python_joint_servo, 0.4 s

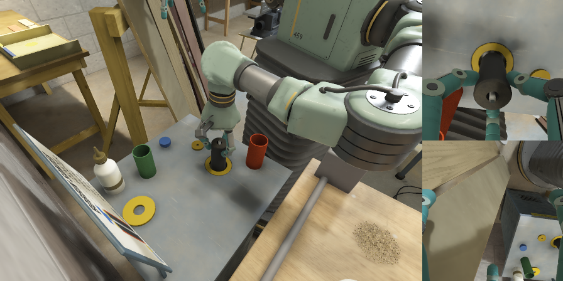R joints -9 135 11 118 -74 84 95, 359 -363 305, 0 0 -100, 0 100 0, 142, tips 0 -82 147, 71 41 147, -71 41 147. L joints 85 28 -91 109 -129 106 18, 451 88 81, 0 0 -100, 87 -50 0, 38, tips 0 27 146, 24 -13 146, -23 -13 146. Torso joints 258. Base. Camera 677 446 523, -35 -62 -71, -88 48 1
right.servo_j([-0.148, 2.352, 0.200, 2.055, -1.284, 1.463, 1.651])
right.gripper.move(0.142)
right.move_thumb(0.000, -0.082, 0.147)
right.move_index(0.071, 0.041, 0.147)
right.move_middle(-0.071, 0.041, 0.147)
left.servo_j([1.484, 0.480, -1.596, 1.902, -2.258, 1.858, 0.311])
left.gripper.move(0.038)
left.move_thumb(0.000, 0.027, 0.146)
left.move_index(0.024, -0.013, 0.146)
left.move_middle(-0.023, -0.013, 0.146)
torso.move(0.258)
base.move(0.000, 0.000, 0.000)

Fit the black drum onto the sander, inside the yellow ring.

right.servo_j([-0.150, 2.353, 0.201, 2.054, -1.283, 1.462, 1.650])
left.servo_j([1.475, 0.482, -1.601, 1.900, -2.265, 1.849, 0.313])
left.gripper.move(0.023)
left.move_thumb(0.000, 0.013, 0.140)
left.move_index(0.007, -0.001, 0.137)
left.move_middle(-0.007, -0.003, 0.139)
